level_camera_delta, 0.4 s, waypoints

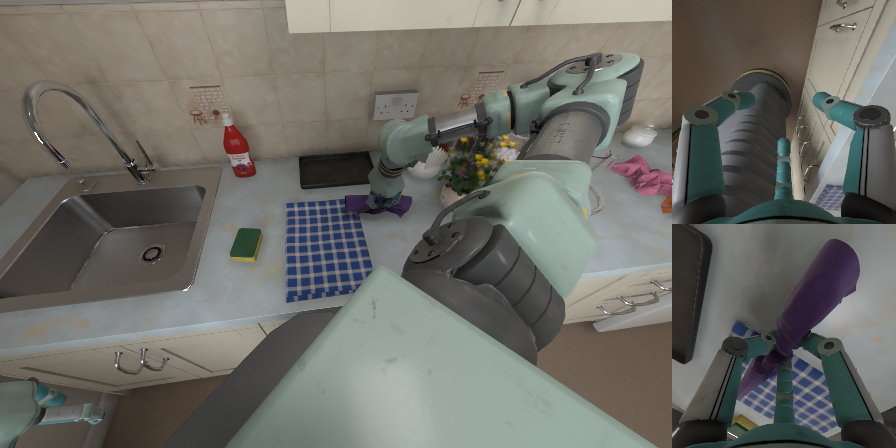R 127 514 512, -2 97 23, 12 23 -97, 3, tips 0 -10 146, 8 5 145, -8 6 146. L -425 496 4, 0 100 0, -70 0 72, 73, tips 0 45 146, 39 -22 146, -39 -22 147. Base. Head -50 50. Camera 1496, 0 77 64, 100 0 0

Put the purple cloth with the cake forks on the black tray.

R464497538508500501498t500515492i483490488m517488488 L500500500500500500501t500501500i500500500m500500500 B500500500 E501500
